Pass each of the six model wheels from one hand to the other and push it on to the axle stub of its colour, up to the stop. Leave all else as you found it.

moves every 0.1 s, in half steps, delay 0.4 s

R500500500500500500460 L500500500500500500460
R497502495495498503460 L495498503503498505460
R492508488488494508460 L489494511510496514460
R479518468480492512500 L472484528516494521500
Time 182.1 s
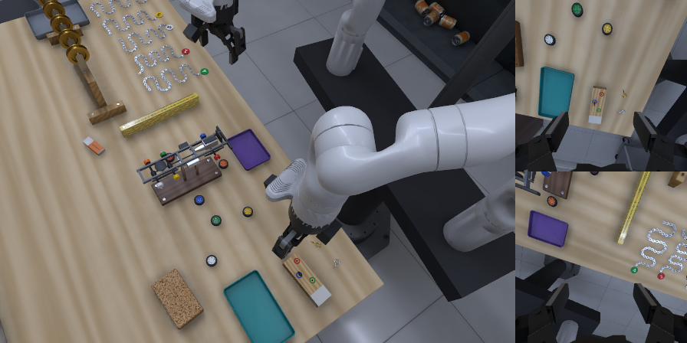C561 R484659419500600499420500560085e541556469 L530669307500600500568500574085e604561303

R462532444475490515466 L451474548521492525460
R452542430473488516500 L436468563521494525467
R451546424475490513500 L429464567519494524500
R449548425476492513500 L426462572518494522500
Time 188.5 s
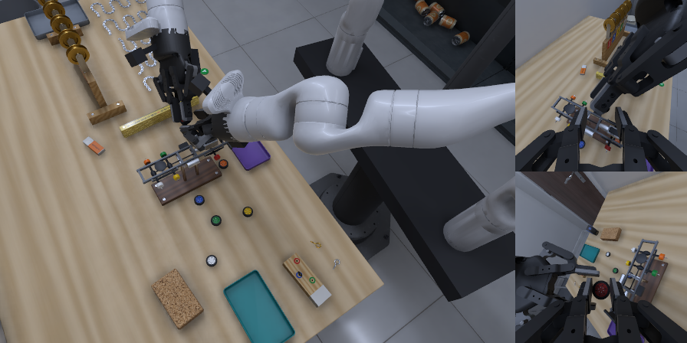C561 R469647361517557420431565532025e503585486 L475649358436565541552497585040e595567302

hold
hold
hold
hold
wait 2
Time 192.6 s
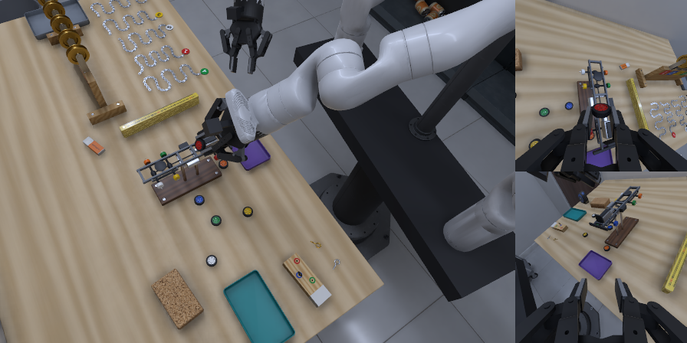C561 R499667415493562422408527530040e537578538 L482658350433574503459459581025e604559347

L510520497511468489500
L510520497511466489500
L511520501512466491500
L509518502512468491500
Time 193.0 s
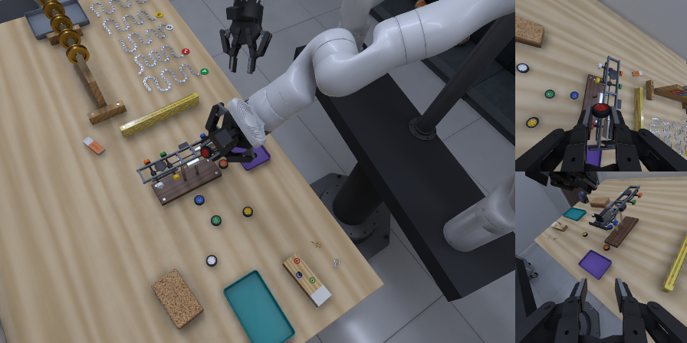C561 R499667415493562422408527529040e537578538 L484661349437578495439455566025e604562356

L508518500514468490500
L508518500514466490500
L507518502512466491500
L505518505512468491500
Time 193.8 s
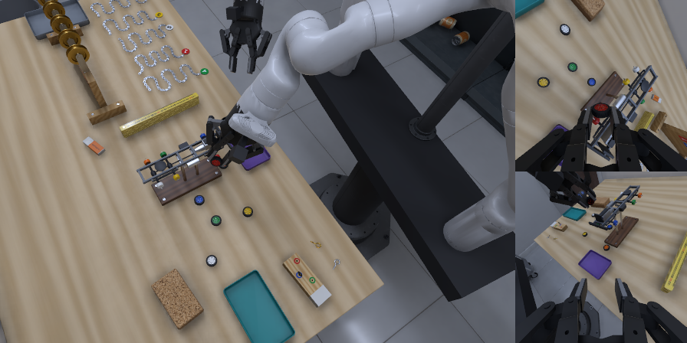C561 R499667415493562422408527530040e537578537 L488669350455588484411458517025e598572372

L502518506514468492500
L502516508514468492500
L500518508514468490500
L498516507514466490500
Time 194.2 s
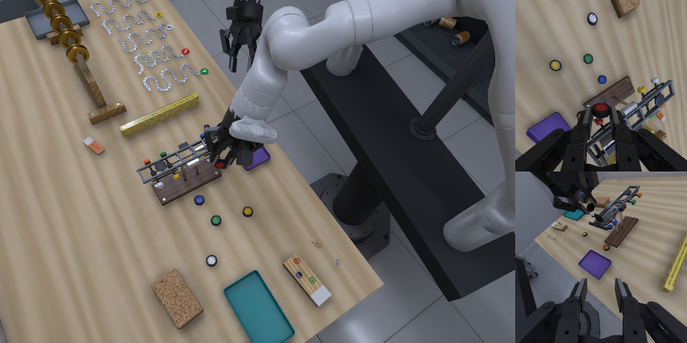C561 R499667415493562422408527530040e537578537 L489673351468593483407465485025e591579375

L498516507512470491500
L498510507509478494500
L499506504507486496500
hold
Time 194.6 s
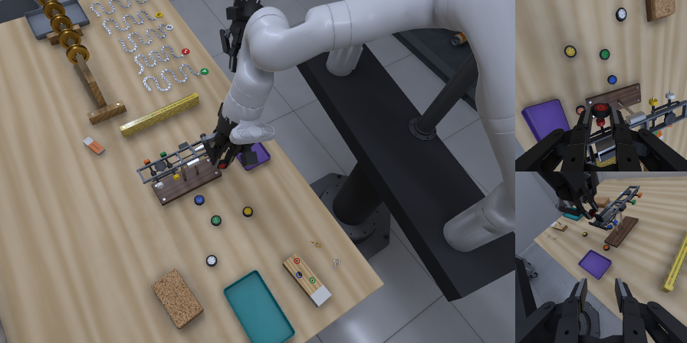C561 R499667415493562422408527530040e537578537 L490677352478597486413474458025e584586375

hold
hold
hold
L497500503
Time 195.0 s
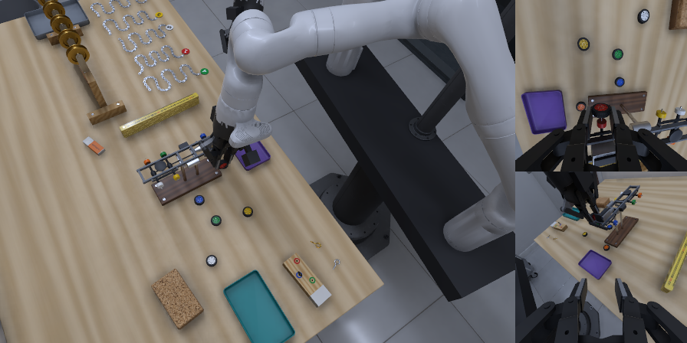C561 R499667415493562422408527530040e537578538 L489678353483598489418480447025e580588373

L495500505
L496502507
L496500507
L494500510
L494500508
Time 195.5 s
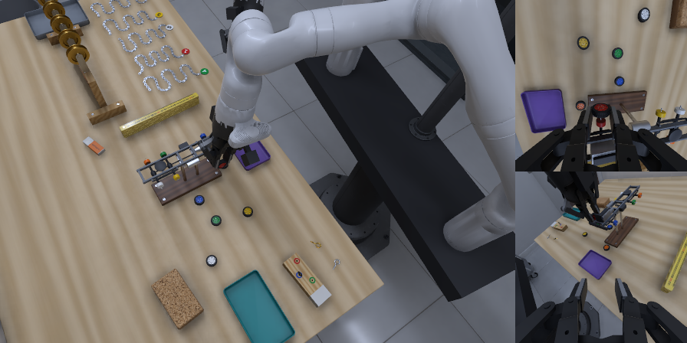C561 R499667415493562422408527530040e537578538 L489678354483598489418480447025e580589373

L496500507
hold
hold
L492500510
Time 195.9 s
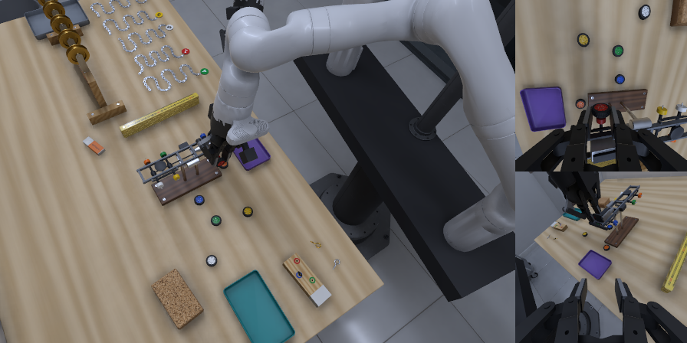C561 R499667415493562422408527530040e537578538 L488678355483598489418480447025e579590373

L490500515
R500500500 L487500520
L487500522
hold
L491500513
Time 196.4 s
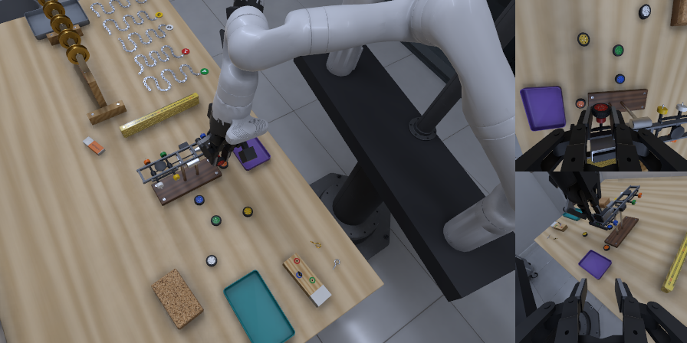C561 R499667415493562422408527530040e537578538 L488678355484598488418480447025e579590373

L497500505
L502500499
L503500497
hold
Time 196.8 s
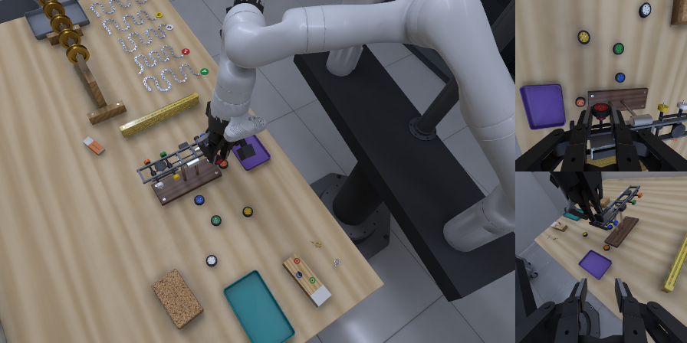C561 R499667415493562422408527530040e537578538 L487678356484598488418480446025e578592374

hold
L501500498499500498510
L503500497499500498507
hold
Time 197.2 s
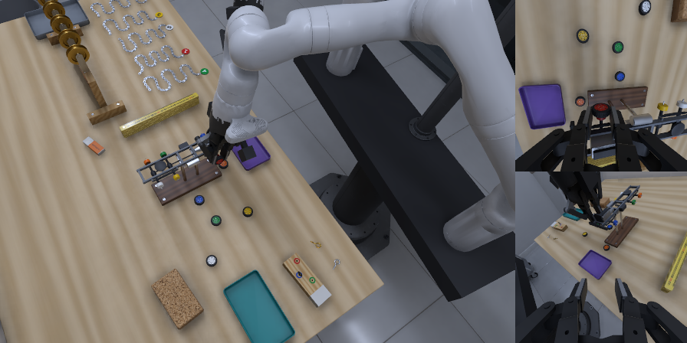C561 R499667415493562422408527530040e537578538 L487678356482598489418479447025e579590374

hold
L501500498
hold
L502494499
L505484497
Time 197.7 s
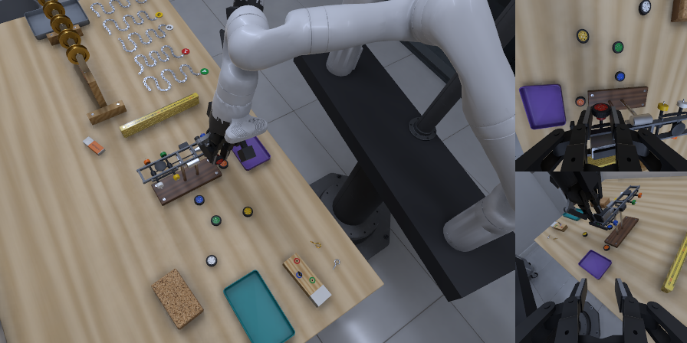C561 R499667415493562422408527530040e537578538 L488679356483598489417480447030e579590373

L511476495496506501500
L518478491488520503500
L525484487484530502500e542474524
L532488481482532503500
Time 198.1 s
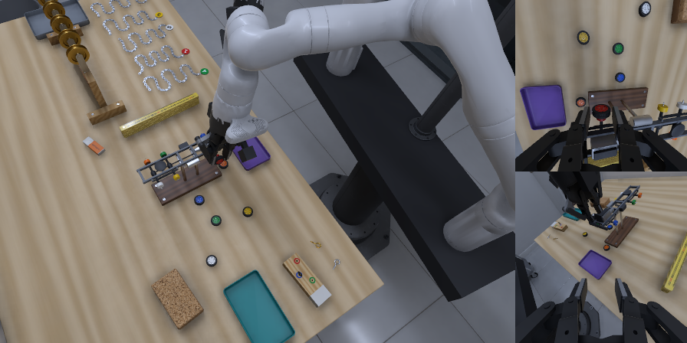C561 R499667415493562422408527530040e537578538 L488678356483598489417480447032e579590373

L538496481482532503500
L543502484482532503500
L545504482480532503500
L543508484480532503500
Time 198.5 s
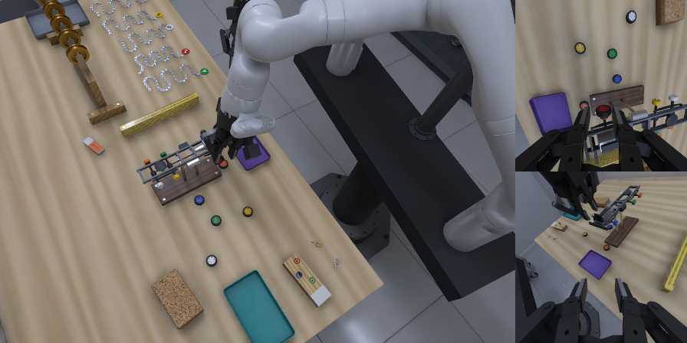C561 R499667415493562422408527529040e537578538 L492674354480597485411475461032e585585376

L541512489482532501500
L537514492482532501500
L534516495482532503500
L527518501482532503500
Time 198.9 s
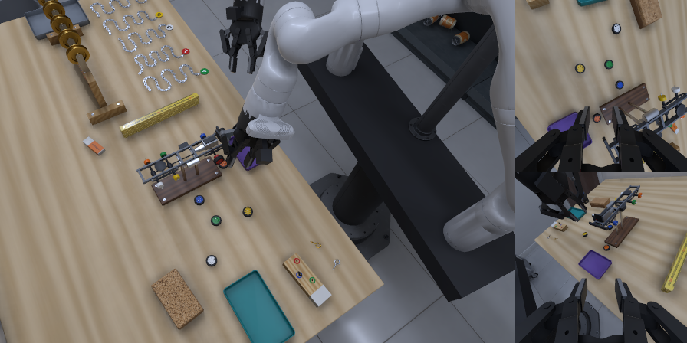C561 R499667415493562422408527529040e537578538 L502674349472593477405469491032e600575379

L520520505482532503500
L513520509482532503500
L506522513482532503500
L499520519482532503500
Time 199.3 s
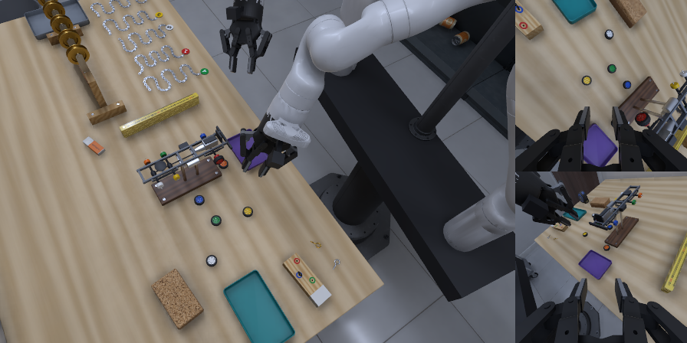C561 R499667415493562422408527529040e537578538 L510677348464589473407469519032e609571380

L492522525482532503500
L483520527482532503500
L477520529484530502500
L473518532485532504500
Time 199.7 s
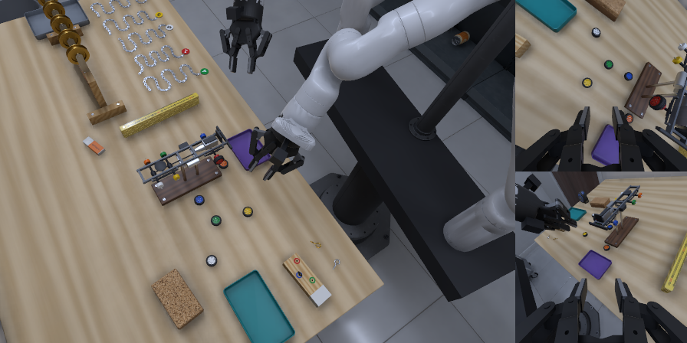C561 R499667415493562422408527529040e537578538 L512681350457585471415471543032e612570382

L468518534483532505500
L466518534482532503500
L464518535484532502500
L462514529484532502500
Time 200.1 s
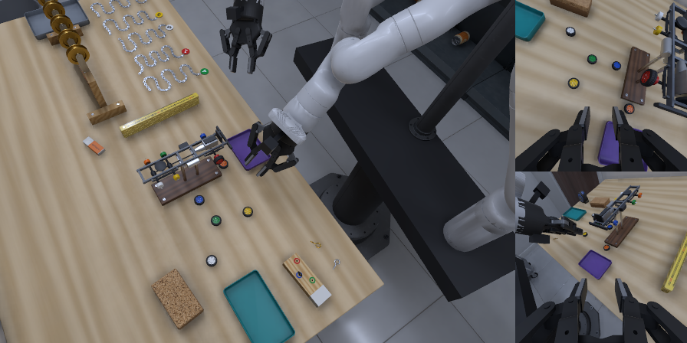C561 R499667415493562422408527530040e537578538 L508686356447580472431478569032e611574387

L466514526484532502500
L471514522485532504500
L479514514485530504500
L487508506488522503500
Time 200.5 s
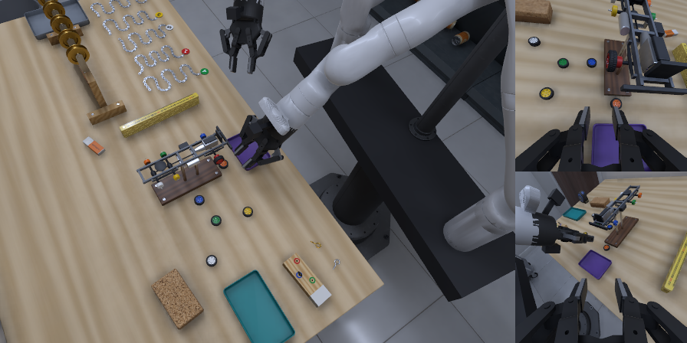C561 R499667415493562422408527530040e537578538 L500690364439575476451488586032e607579391

L494504502494514502500
hold
L500500500
L499500502500500500500
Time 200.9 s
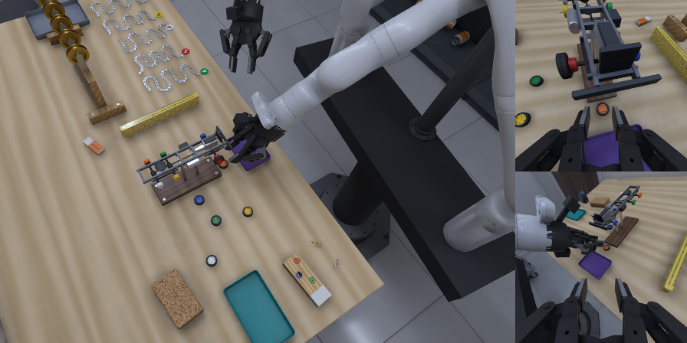C561 R499667415493562422408527530040e537578538 L494693368433572481470497595032e605582392

hold
L500500500
L495512497
L484536496
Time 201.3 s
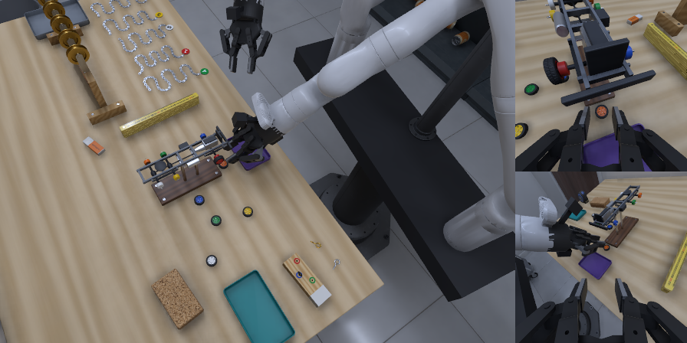C561 R499667415493562422408527530040e537578538 L494694368432571483476500597032e604582391

L482550495
L484540496
L490522501
L498510499
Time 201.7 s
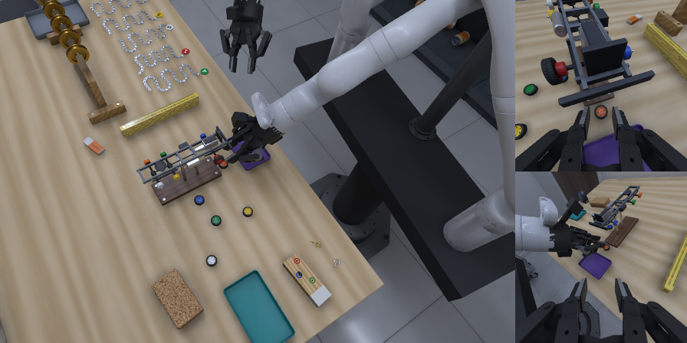C561 R499667415493562422408527530040e537578538 L493696368432571483476500597032e601585392

hold
hold
L499500502500500500468
hold
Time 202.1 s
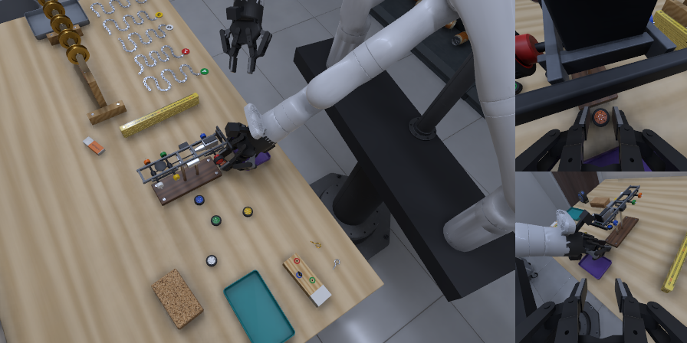C561 R499667415493562422408527530040e537578538 L490703368432571483476500597032e597590394

L500500500
hold
hold
hold
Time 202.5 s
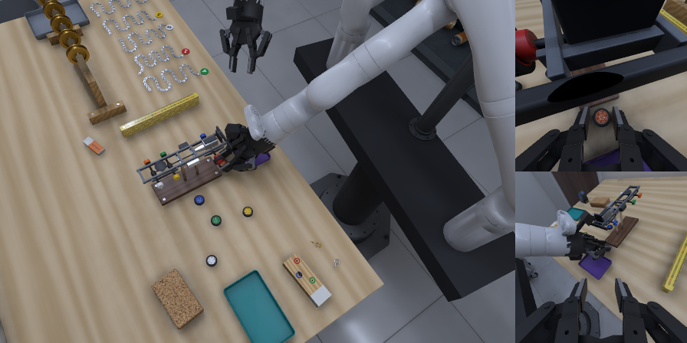C561 R499667415493562422408527530040e537578538 L490703367432571483476500597032e597590394

L502492501
L509478504
L515464508508504498500
L521458517518512491500
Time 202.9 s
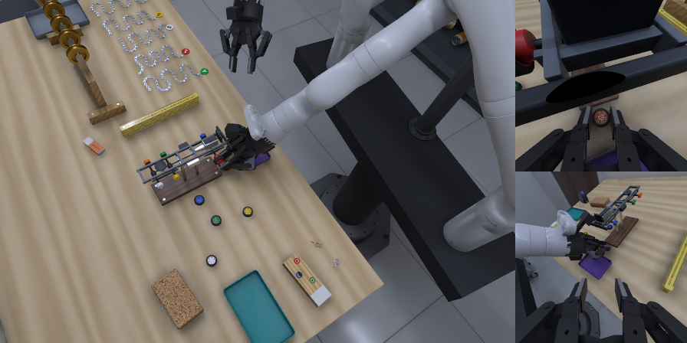C561 R499667415493562422408527530040e537578538 L490704367432571483476500597025e597590394

L523456523524516487500
L520458536524516489500
L516462543524514489500
L512466546524514489500
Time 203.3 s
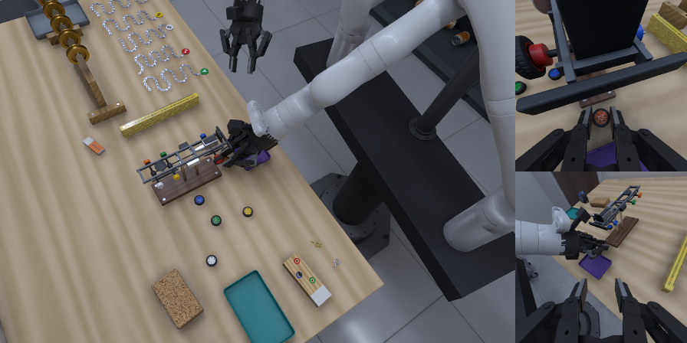C561 R499667415493562422408527529040e537578538 L492698369432572487478497598025e599580384

L511464549525516491500
L508464554524516489500e478484388
L504462553524516489500e476494397
L501462556526516489500e471504400
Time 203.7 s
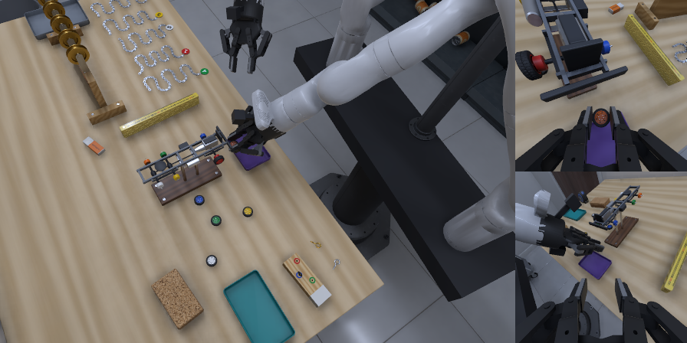C561 R499667415493562422408527530040e537578538 L496690377438578507488481597025e596567358

L497462557528518488500e465514400
L494462555530518488500
L493464550532518487500
L492468541530518488500
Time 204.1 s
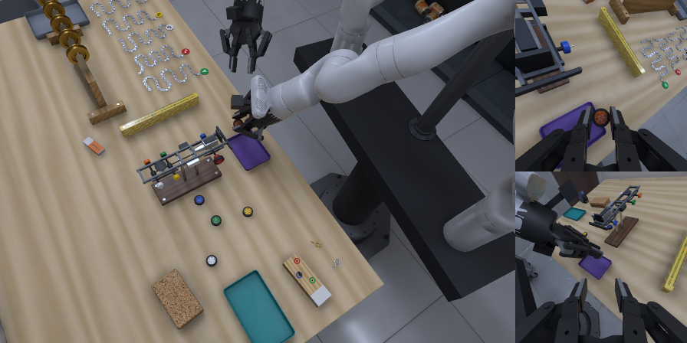C561 R499667415493562422408527530040e537578538 L498682388445579527497465594025e592565338

L493478527525516491500
L496484516519510493500
hold
L499498502504502499500
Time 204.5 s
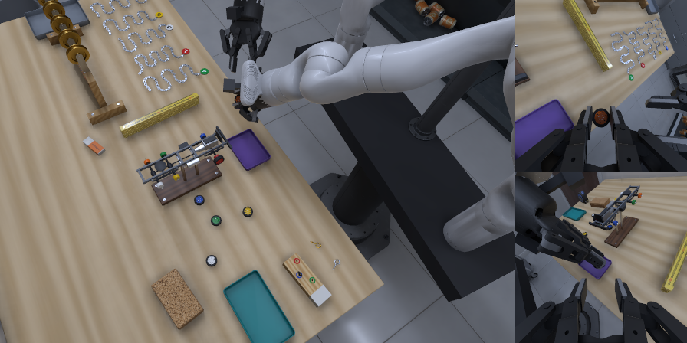C561 R499667415493562422408527530040e537578538 L497674400457576549504447585025e584572319

hold
hold
hold
R499508490501492502500
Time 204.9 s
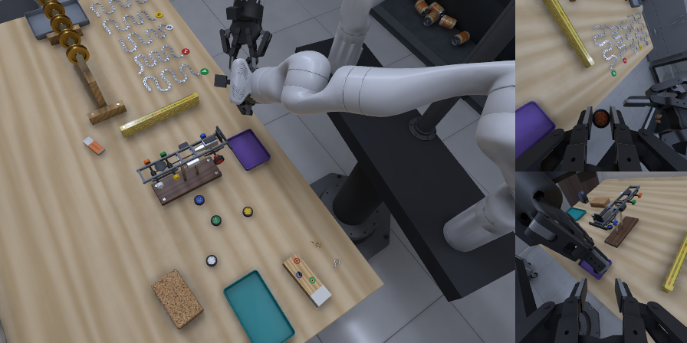C561 R499667415493562422408527530040e537578538 L497671403464571560507438578025e580576312

R499516480499486502500
R498520476497482503500
R496518478497482503500
R496518476497482503500
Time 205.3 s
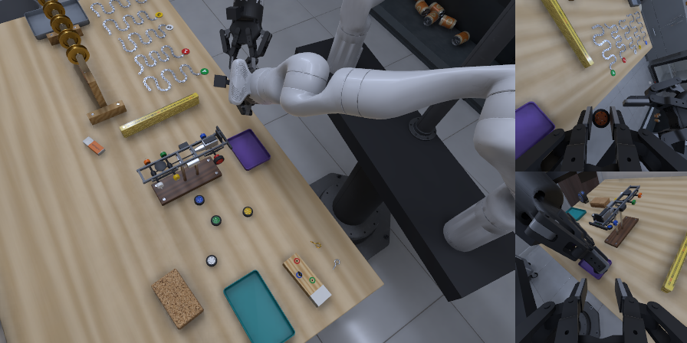C561 R499667415493562422408527530040e537578538 L497671403464571560507438578025e580576312

R496516478497484503500
R498510486498490501500
hold
hold
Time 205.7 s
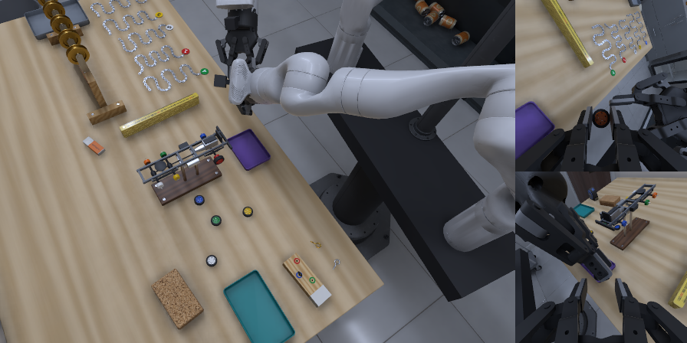C561 R499671411502560420405526517040e527585537 L497671403464571560507438578025e580576312

R501500502500500500460
hold
R500500500
hold
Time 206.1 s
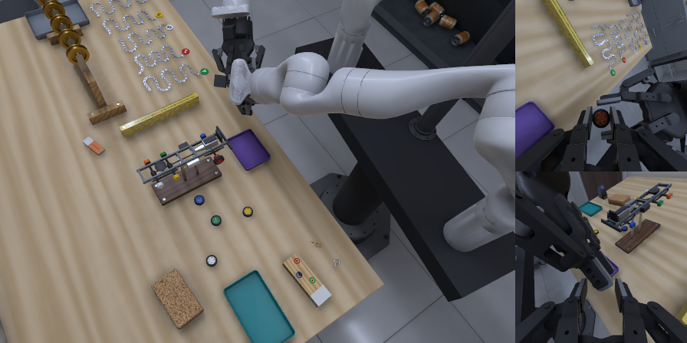C561 R498673407508559420404525509040e520590535 L497671403464571560507438578025e580576312

hold
hold
hold
hold
R500500500 L500500500500500500510
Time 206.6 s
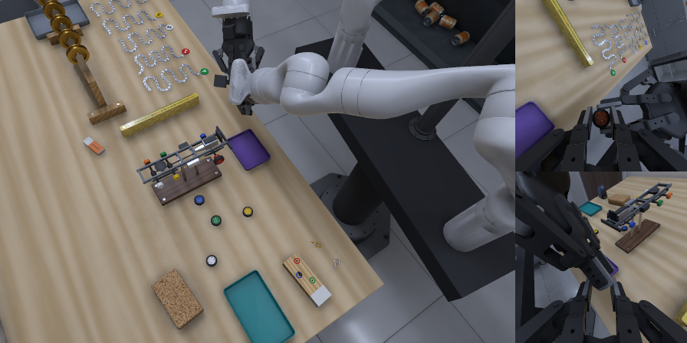C561 R498673408508559420404525509025e520590536 L497671403464571560507438578025e580576312

hold
hold
hold
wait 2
L500494494
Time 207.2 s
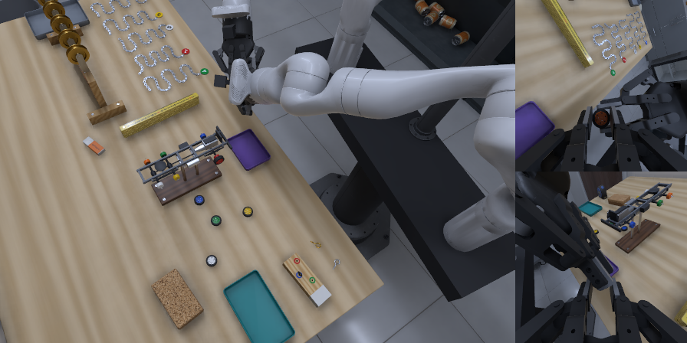C561 R498673407508559420404525509025e520590536 L497671403464571560507438578027e580576312

L502482485
R498500501501506498500 L500468463495502503505
R497502503502514493500 L502462437488506509500
R491502505504522491500 L499462413485506512500
R484502502503530487500 L500472407484506510500
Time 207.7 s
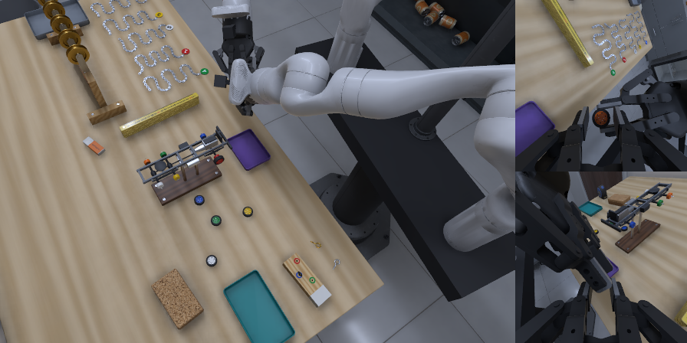C561 R498673407508559420404525509025e520590536 L497670402464571560507438578035e581575311

R476502496504532484500 L498480407486506508500
R471502491504532484500 L493486405486504508500
R465500487504532484500 L491494403486504508500
R460498484504534484500 L491500405486506508500
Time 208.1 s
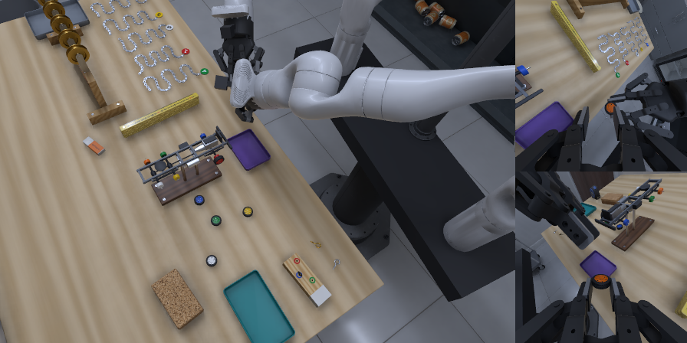C561 R497674408501560420407530522025e523585534 L497662387461574555514446583038e590569305

R455498479506534484500 L487510404486506510500
R454498475506532484500 L481520406486506510500
R453498471504532484500 L479536413484506510500
R450498468504534484500 L473546422482506511500
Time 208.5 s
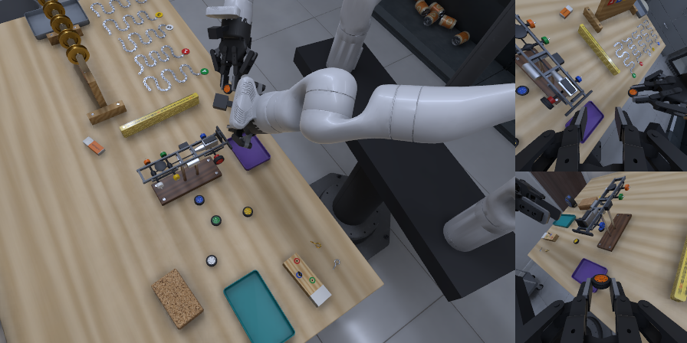C561 R491674406491562422418540542025e524580528 L496660368458576549520455587040e596567299

R449498466506534484500 L467562440480506512500
R449496464506534484500 L461576457479506514500
R451496464504532484500 L464582483479506514500
R455496462505530486500 L467582499479506514500
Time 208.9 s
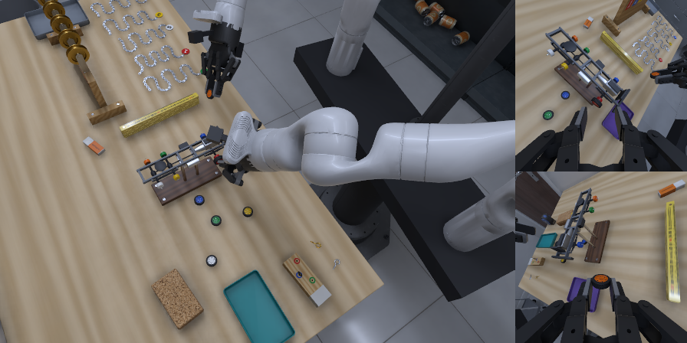C561 R479674400479568429440549564025e525570508 L491665345453578541528470591040e596571290

R459496463507530486500 L472572510481506513500
R463496464505528486500 L480552512487504512500
R466496466505526488500 L486534510488502509500
R468500467505526488500 L492522508491502506500
